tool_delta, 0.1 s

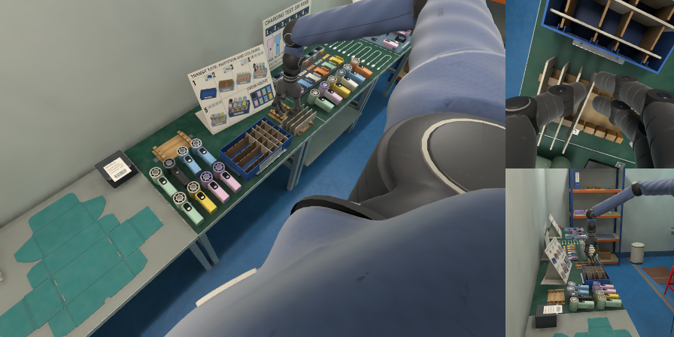R 152 796 846, 1 100 -2, -90 1 44, 7, tips 0 -16 176, 15 14 178, -15 14 178. Base. Camera 1721, 0 83 55, 100 0 0

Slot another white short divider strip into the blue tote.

R467498509501499525501t500500500i500500500m500500500 B500500500
